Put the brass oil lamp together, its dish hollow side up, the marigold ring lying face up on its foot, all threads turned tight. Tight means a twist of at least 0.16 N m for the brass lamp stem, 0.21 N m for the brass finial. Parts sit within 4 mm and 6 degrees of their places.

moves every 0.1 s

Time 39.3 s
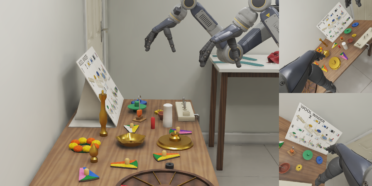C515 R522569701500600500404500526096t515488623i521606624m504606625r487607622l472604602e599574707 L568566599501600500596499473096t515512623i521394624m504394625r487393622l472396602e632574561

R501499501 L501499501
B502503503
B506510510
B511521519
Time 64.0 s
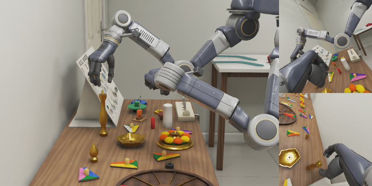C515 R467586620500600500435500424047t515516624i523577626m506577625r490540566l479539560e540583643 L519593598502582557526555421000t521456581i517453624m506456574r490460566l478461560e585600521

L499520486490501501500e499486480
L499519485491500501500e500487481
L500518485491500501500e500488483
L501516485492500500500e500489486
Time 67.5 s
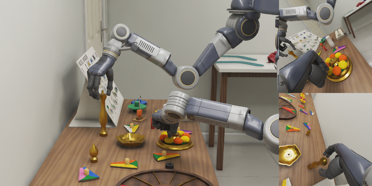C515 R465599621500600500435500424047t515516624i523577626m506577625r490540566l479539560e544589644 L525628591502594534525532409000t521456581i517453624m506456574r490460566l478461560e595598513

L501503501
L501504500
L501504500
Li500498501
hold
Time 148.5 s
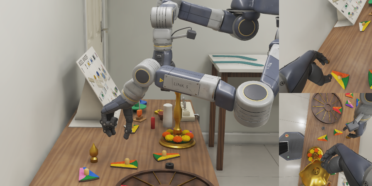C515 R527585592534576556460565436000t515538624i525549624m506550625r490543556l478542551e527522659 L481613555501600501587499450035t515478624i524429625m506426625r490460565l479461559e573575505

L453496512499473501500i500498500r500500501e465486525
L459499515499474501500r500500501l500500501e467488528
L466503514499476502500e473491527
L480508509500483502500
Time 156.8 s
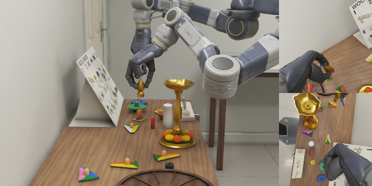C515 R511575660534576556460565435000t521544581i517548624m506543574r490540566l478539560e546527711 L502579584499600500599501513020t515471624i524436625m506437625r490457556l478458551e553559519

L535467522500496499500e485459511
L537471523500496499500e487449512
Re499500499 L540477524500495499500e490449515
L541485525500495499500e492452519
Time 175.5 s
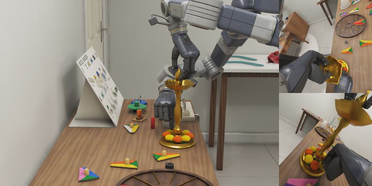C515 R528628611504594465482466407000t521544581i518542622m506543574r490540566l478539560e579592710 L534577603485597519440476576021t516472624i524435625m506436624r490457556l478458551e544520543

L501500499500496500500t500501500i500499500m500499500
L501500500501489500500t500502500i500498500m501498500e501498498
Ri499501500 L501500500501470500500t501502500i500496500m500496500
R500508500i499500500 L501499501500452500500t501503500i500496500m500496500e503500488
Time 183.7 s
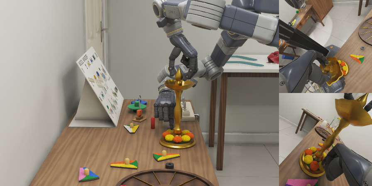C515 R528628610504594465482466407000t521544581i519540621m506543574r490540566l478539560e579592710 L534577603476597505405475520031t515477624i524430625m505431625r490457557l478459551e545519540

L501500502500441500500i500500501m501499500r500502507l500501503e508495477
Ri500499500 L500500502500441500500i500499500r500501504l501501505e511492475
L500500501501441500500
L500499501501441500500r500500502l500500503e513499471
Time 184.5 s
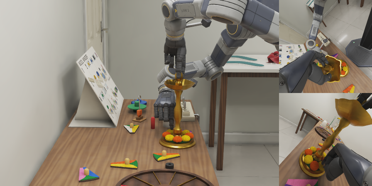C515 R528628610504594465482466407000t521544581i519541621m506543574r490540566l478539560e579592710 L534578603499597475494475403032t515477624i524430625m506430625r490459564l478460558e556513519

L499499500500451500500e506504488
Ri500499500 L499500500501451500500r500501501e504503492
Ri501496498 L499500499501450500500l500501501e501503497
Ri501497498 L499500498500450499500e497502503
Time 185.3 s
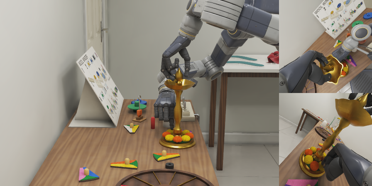C515 R528628610504594465482467407000t521544581i519540621m506543574r490540566l478539560e579592710 L534577603524597499597476493032t515477624i524430625m506430625r490460566l478461560e553517521

L500500498500440500500
Ri499502500 L501500498500440499500
Ri499502500 L501500498500441499500e492488532
Ri499503501 L502500498500444499500e495488529
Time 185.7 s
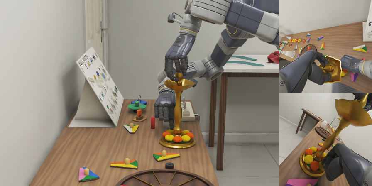C515 R528628610504594465482467407000t521544581i519541621m506543574r490540566l478539560e579592710 L534577603516597518566475571032t515477624i524430625m506430625r490460566l478461560e548515534

Ri498506502 L502499498499449500500
L502500499499459500500e496499516
L502500499500473500500
L501500499500485500500
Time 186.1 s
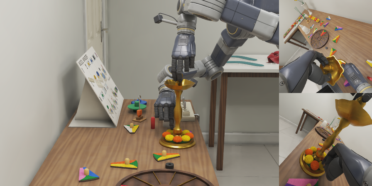C515 R528628611504594465483467407000t521544581i518542622m506543574r490540566l478539560e579592710 L534577603505597523521476595032t515477624i524430625m506430625r490460566l478461560e547513541

Ri498505502
hold
Ri498504502 L500500500501500500500
hold
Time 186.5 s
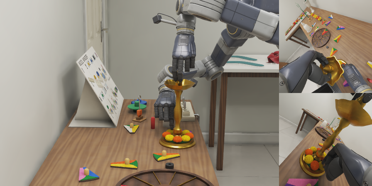C515 R528628610504594465482467407000t521544581i518542622m506543574r490540566l478539560e579592710 L534577603504597524518476595032t515477624i524430625m506430625r490460566l478461560e547514542

Ri498503501 L501500499t500495500i500507500m500505500
Ri499501501 L501500499500501500500i500509500
L500500499i500504500m500505500
Ri499501500 L500500499500501500500t500499500i500499500m500505500
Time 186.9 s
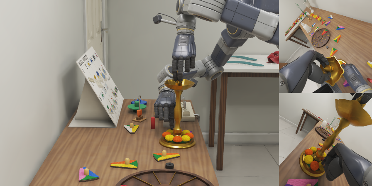C515 R528627610504594465482467407000t521544581i519541622m506543574r490540566l478539560e579592710 L534577603504597524519476595025t515474625i524434626m506434626r490460566l478461560e547514542

L500500500500502500500t501489497i499505498m500505498r500500499l501500499
L500500500500503500500t502477493i498512497m499510496r500500497l501500497
L500500500500506500500t502476492i498512497m499510495
Ri499502502 L500500500500510500500t502477492i498512496m499511495r500500497
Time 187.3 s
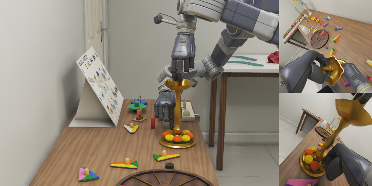C515 R528628610504594465482466407000t521544581i518541621m506543574r490540566l478539560e579592710 L534577603506597523526476594021t516472624i524435625m506436625r490460563l479461557e547514541

L499500500501522500500t502477492i498512496r500500497l501499497
Ri499500500 L499500500501540500500e505498484
L499500501500554500500r500500497
L499500501500559500500t501477493r500499497l500500498e508503473
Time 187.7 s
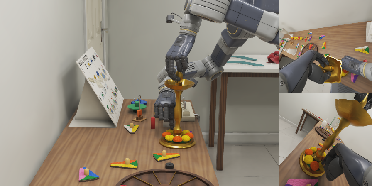C515 R528628610504594465482466407000t521544581i519541621m506543574r490540566l478539560e579592710 L534578603519597515577476559021t516472624i524435625m505436625r490460560l479460554e548514535

L499500502500559500500
L500500502500559500500m501510496r500499497l500500498e509514468
L501500502500558500500t501476492i498513497l500499498e509518469
Ri500499500 L501500502500557501500t501478492i498512496r500499498e508522472
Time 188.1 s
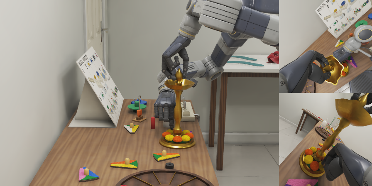C515 R528628610504594465482466407000t521544581i519541621m506543574r490540566l478539560e579592710 L533578603524597495595476479021t515472624i524435625m506436625r490459557l479460552e552519522

L502500502500557501500t501477492i498513496e507523476
Ri500498500 L502500502500557500500t501479493i498511496m500509496r500499499l500499499
L503500501500556500500m500510496r500498499
Ri500499499 L503500501500556500500t502478493i498512497e497527498
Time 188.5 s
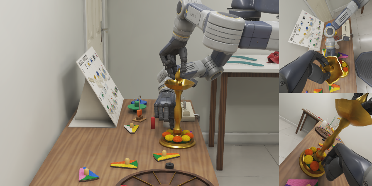C515 R528628610504594465482466407000t521544581i519539621m506543574r490540566l478539560e579592710 L534578603512597479546476415021t515471624i523435625m506435625r490457556l478459551e553531515

Ri500498499 L503500500500557500500t502480493
Ri500499499 L503500500500558501500t502478492e491520513
Ri499500500 L503500499499559501500t502479493
Ri499501500 L503500499499560501500t502480493e486509524
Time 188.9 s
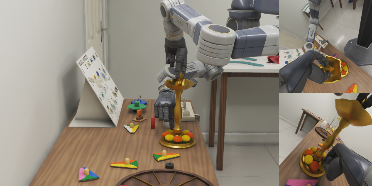C515 R528627610504594465482466407000t521544581i519540621m506543574r490540566l478539560e579593710 L534578603491597478464476410021t515471624i524435626m507435625r490457556l478458551e549540520

L503500498499560500500
L503500497500559501500i499511496m499510496e488502527
L502500497500559501500t502480494e491482524
L502500497499559501500i499510497e494460523
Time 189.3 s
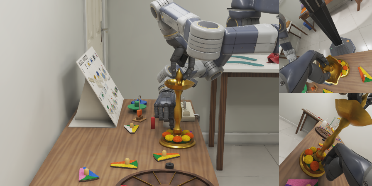C515 R528628610504594465482466407000t521544581i519541621m506543574r490540566l478539560e579592710 L534578603477597494407476472021t514472624i524436625m506436625r490457556l478458551e545538531

L501500497499559501500e498451524
L500500497500559501500t503478493i498510497e501457523
L500500497500557500500e502469521
Ri500499500 L499500497500550500500e501483515
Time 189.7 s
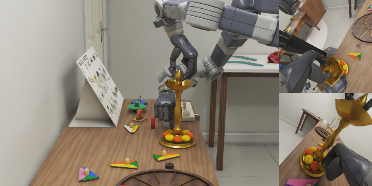C515 R528628610504594465482466407000t521544581i519541621m506543574r490540566l478539560e579592710 L534578603480597513418476552021t515472624i524436625m506436625r490457556l478458551e545520541

L499500498500539500500
L500500499500525500500
Ri500499499 L500500499501514500500
L500500499501506501500
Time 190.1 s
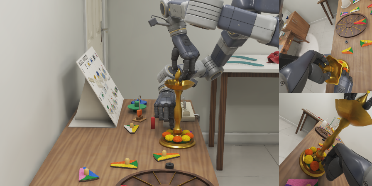C515 R528628610504594465482466407000t521544581i519540621m506543574r490540566l478539560e579592710 L534578603486597519440476576021t515472624i524436625m506436625r490457556l478458551e544520543

hold
hold
L500500499500500500500
Lt501479493m500508497
Lt501490498i499505499m500504499
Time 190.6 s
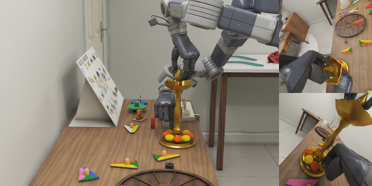C515 R528628610504594465482466407000t521544581i519541621m506543574r490540566l478539560e579592710 L534578603485597519441476577021t515472624i524436625m505436625r490457556l478458551e544520543

Ri500498499 L501500500500499500500t500501500i500499500m500499500
L501500500500497500500t500502500i500498500m500498500e501497500
Ri500497499 L501500500500494500500t500502500i500497500m500497500
L501500500501479500500t500503500i500496500m500496500
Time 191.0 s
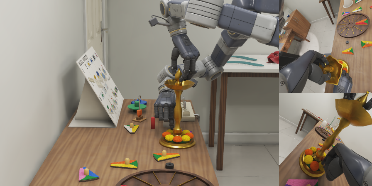C515 R528628610504594465482466407000t521544581i519540621m506543574r490540566l478539560e579592710 L534578603484597518434476571027t515475624i524433625m505434625r490457556l478458551e545519543

L501500501501458500500e502501490
L501500501500445500500
R500507501 L501499502500441500500m500498500r500502504l500501503e505498482
L501499502500441499500e508495477
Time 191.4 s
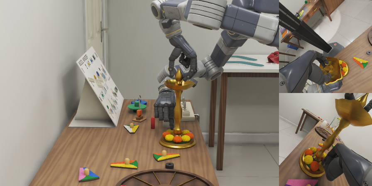C515 R528628610504594465482466407000t521544581i519540621m506543574r490540566l478539560e579592710 L534578603475597500403475500032t515477624i524430625m505431625r490458557l478459552e546519538

L501499502500441499500m501499500r500502507l501502506e511492475
L500500502501441500500l500501503e511498472
Ri500499499 L499500501501441500500
L499500501500443500500r500500502l500500502
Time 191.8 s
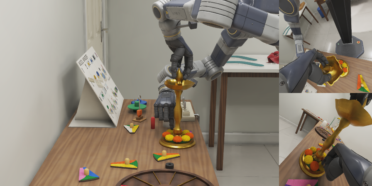C515 R528628610504594465482466407000t521544581i519540621m506543574r490540566l478539560e579592710 L534578603485597481439476425032t515477624i524430625m506430625r490459563l478460556e551517526

Ri500499500 L499499501500445500500r500500502
L499500501500447500500t500499500e516489481
L499500500501449499500r500500502l501500502e511500483
R500508501i500498499 L498500500501451499500e506506486
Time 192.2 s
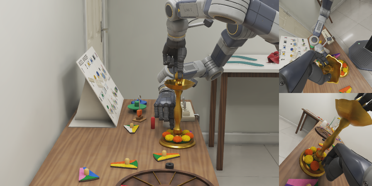C515 R528628610504594465482467407000t521543581i519540622m506543574r490540566l478539560e579592710 L534578603503597476510476403031t515477624i524430625m506430625r490459565l479461558e557513518

Ri500500499 L498500499500451500500e503506491
R500507501 L499500499500451500500e501504497
R500507501i500499499 L499500500500450500500e497503502
Ri500499500 L499499499500449499500e494502508
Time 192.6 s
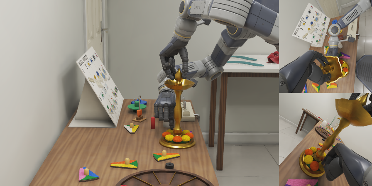C515 R528628610504594465482467407000t521544581i519540621m506543574r490540566l478539560e579592710 L534578603518597484573476436031t515476624i524430625m506430625r490459566l479461559e557515516

L500500499500447499500e488508513
Ri500499500 L500500499500444500500e484509520
L500500499500442500500e484503525
L500500498500441500500
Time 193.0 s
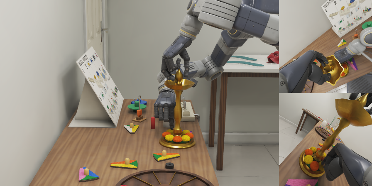C515 R528627610504594465482467407000t521544581i519539621m506543574r490540566l478539560e579592710 L534578603524597504596476512031t515476624i524430625m506430625r490459566l479461559e552517524

Ri499500500 L501500498500440499500
Ri500501500 L502500498500440499500e491491532
L502500498499443499500e495487530
Ri499502501 L502500499499449499500
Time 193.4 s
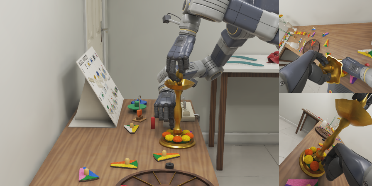C515 R528628610504594465482466407000t521544581i519540621m506543574r490540566l478539560e579592710 L534578603513597521552475582031t515476624i524430625m506430625r490459566l479461559e548513537

L502500499500458500500e497497516
L502500499500471500500
L501499499500484500500
L500500499500494500500
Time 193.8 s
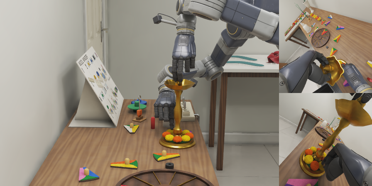C515 R528627610504594465482467407000t521544581i519540622m506543574r490540566l478539560e579592710 L534578603504597524519476595031t515476624i524430625m506430625r490459566l479461559e547513542

hold
Ri499502501
Ri499503501
Lt500495500i500505500m500505500
Ri499504501
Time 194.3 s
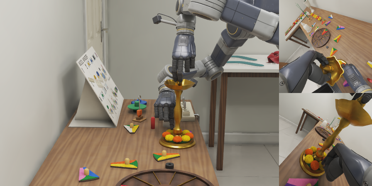C515 R528628611504594466482467407000t521542581i518541622m506543574r490540566l478539560e579592710 L534578603504597524519476595030t515476624i524431625m506431625r490459566l479461559e547513542

Ri499505501 Lt500495500i500505500m500505500
Ri498506502 L501500499500501500500i499502500m500501500
Ri498507502 L501500499500502500500t502485496i499507498m499507497r500500498l500500499
Ri498507502 L500500499500503500500t503473490i498513496m499512495r500500497l500500497
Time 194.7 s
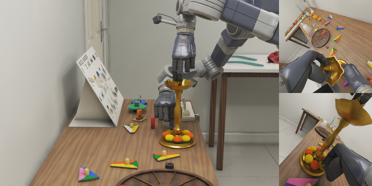C515 R528628611504594465482467407000t521543581i518543623m506543574r490540566l478539560e579592710 L534578603505597524520476595024t515473625i524434626m506434625r490459566l479461559e547513542

Ri498507502 L500500499500506500500t504467486i498517494m499515493
R501507499i498506502 L500500499501510500500r500500497
Ri498506502 L500500499501520500500t503468487i497518494m500515494r499500497l501499498
Ri498508502 L499500499500538500500l501499498e504499486
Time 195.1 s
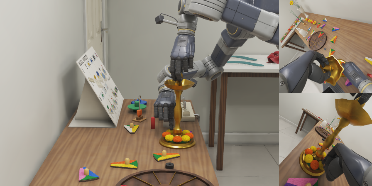C515 R528628611504594465482466407000t521543581i518545623m506543574r490540566l478539560e579592710 L534578603509597523537476590020t515471624i524435625m506436624r490459562l479460556e547513540

Ri498508502 L498500500500553500500t503469487i497517494m500514494r500500497l501499498
Ri498509502 L499500501501558500500t503470488i498516495m500513495l500500498e508503472
L499500501501559500500t502471488i498515495m500512495r500499497l500500498
L500500502500559500500t502472489l500500498e509511468
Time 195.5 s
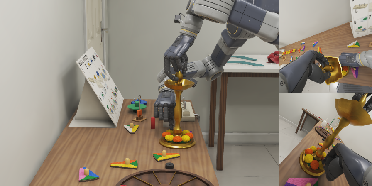C515 R528628611504594465482467407000t521543581i518545623m506543574r490540566l478539560e579592710 L534578603523597508591476533020t515471624i525435625m506436625r490459559l479460553e550515529

Ri498510503 L500500502500559500500t502473490i497514496m499512496r500499498
L501500502501558500500t502474490m499511496r500499498l500499498e508522472
Ri497510503 L502500502501557500500l500499499
R501507498i497511503 L502500501500556500500t502475491r499499499
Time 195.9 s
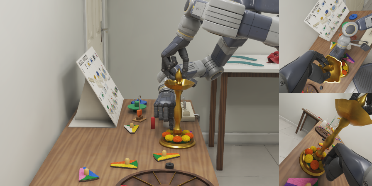C515 R528628611504594465482467407000t521544581i518545624m506543574r490540566l478539560e579592710 L534578603521597488584476451021t514471624i524435626m505435625r490458556l478459551e553524517

Ri497512503 L502500501500556500500i498514496e500527492
Ri497513503 L502500501500556500500
L503500500500557501500t502476492i498513496m500510496e494524505
Ri498508502 L503500500500558501500
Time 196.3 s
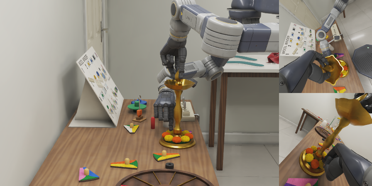C515 R528628611504594465482467407000t521544581i517551625m506543574r490540566l478539560e579592710 L534578603505597477519476405021t514471624i524435626m505436625r490458556l478459551e552535516

L503500499500559500500t502477492r500499499e487518519
R501506499i498507501 L503500499499559500500
Ri498506501 L503500498500559501500e486506528
Ri498506501 L503500498500560501500t502475491e487500529
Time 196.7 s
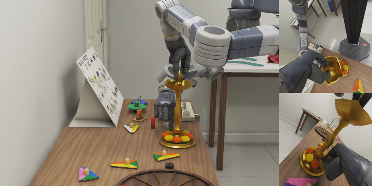C515 R528628611504594465482466408000t521544581i516553625m506543574r490540566l478539560e579592710 L534578603485597482438476425021t514471624i523435626m505436625r490457556l478459551e547541525

Ri498504501 L502500497500560501500e490487526
L502500497499559501500e493465524
Ri499503501 L502500497499559501500e498448523
Ri499502501 L501500497500559501500e501454522
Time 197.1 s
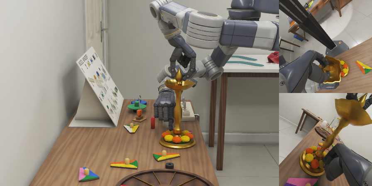C515 R528628611504594465483466408000t521544581i516552625m506543574r490540566l478539560e579592710 L534578603476597501403476501021t514471624i523435625m505436625r490457556l478459551e544528536

L500500497500558501500e502466521
Ri499502500 L500500497500551501500e502478516
L500500498500541501500
Ri500499499 L500500498500527501500
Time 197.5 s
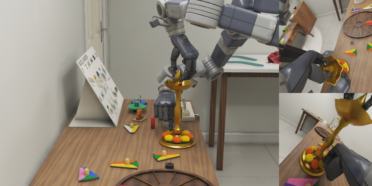C515 R528628611504594465482466408000t521544581i516552625m506543574r490540566l478539560e579592710 L534578603484597518430476567021t515471624i523435626m505436625r490457556l478459551e545519542

Ri500498499 L500500499500515501500
Ri500496499 L501500499500507501500
Ri500495499
Ri501494498 L501500499500500501500
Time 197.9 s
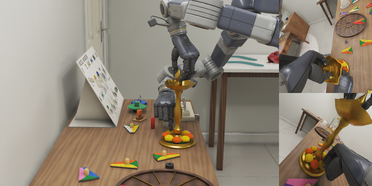C515 R528628610504594465482466408000t521544581i517551625m506543574r490540566l478539560e579592710 L534578603486597520440476577021t515471624i523435625m505436625r490457556l478459551e544519543

Ri501493497 Lt501474490i498514495
Ri501492497 Lt500480494i499511497m501507498
Ri501491497 Lt500493498i500504499m500503499
Ri502490496 L501500499500499501500t500501500i500499500m500499500
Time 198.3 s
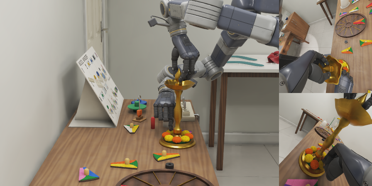C515 R528628610504594465482466408000t521544581i517550625m506543574r490540566l478539560e579592710 L534578603486597519440476577022t515472624i524435625m506436625r490457556l478459551e544519543

Ri502490496 L501500499500495501500t500502500i499497500m499498500e501497500
Ri502489495 L501500500500489500500t500502500i499496500m500496500
Ri501492497 L500500500499473499500t500503500i500495500m500495500e500501497
L501500501499456498500i500497500m500497500e501502492
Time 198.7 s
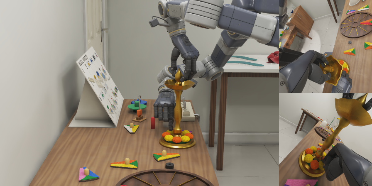C515 R528628610503594465482466408000t521544581i517548624m506543574r490540566l478539560e579592710 L534578603482597515426477563029t514475625i523431625m505432625r490457556l478459551e545519543

Ri501491496 L501499501499448497500t501503500r500500501
Ri502489495 L500499501499447497500t501501500r500501502l500501504e504501483
L500499501500447497500m501499500r500502506l500501503
R502508501 L500499501501447498500r500501504l501502506e510496473
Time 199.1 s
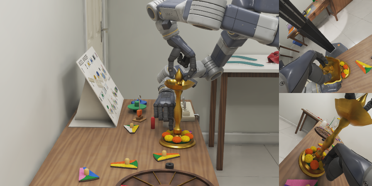C515 R528628610503594465482466408000t521544581i517547624m506543574r490540566l478539560e579592710 L534578603481598498402481490032t515477625i523429625m505431625r490458558l478459554e546520536

L500499501501447497500r500502506l501501504
R502508502 L500499501501447497500r500501505l500500503e513503467
L499499501502447498500r500502503l500500502
L499500500503447499500r500500502l500500502
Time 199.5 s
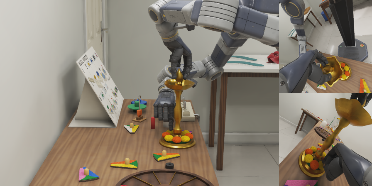C515 R528628610503593465482466408000t521544581i517547624m506543574r490540566l478539560e579592710 L534578603491599488439485422033t515477625i523429625m506430625r490460565l478460558e552519522

L500499500503448499500e522492470
L500499500503449499500e520494476
L500500500503452499500r500500501e516500480
L500500500503456500500e512503484
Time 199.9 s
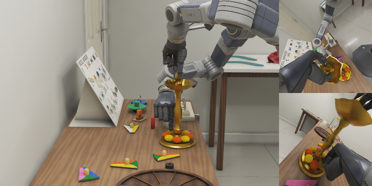C515 R528628610503593465482466408000t521544581i517547624m506543574r490540566l478539560e579593710 L534578603501599489510489401033t515477625i523429625m506430625r490460566l478460559e561516511

L500499500502457500500e507504490
L501499500502457500500e501505497
L501500500502457501500e494509503
L500500501501456502500e485514510
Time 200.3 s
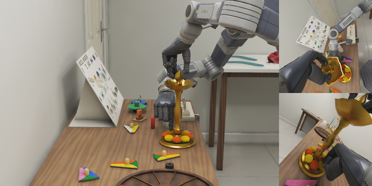C515 R528628610503594465482466408000t521544581i517547624m506543574r490540566l478539560e579592710 L534578602506600494567492427033t515477625i523429625m506430625r490460566l478461559e561519508

L500499501501454502500e476522521
L500499501501451502500e473513532
L500500500501448502500
L501500500499447502500e479478552
